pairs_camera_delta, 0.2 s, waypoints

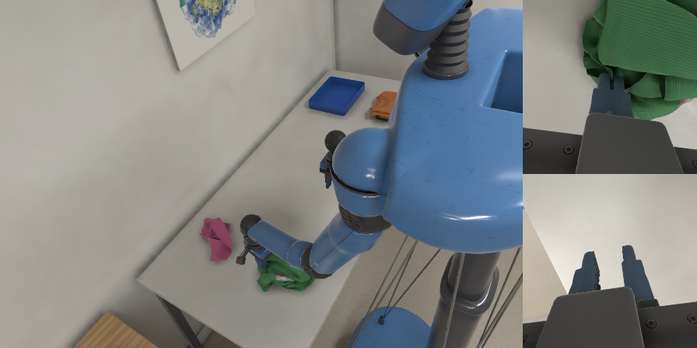R 270 45 1489, 9 69 72, -83 -34 44, 28. L 2 333 1465, 16 72 67, 67 42 -61, 2. Base. Camera 2086, -16 -72 -68

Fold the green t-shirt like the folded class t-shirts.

R: position x=+0 y=-4 z=+1 rotation rx=-1.5 ry=+3.1 rz=+3.7 grip=+38 | L: position x=-4 y=-24 z=-21 rotation rx=+1.0 ry=-1.6 rz=+0.0 grip=-2 | base forward=+0 left=+0 turn_left=+0.0
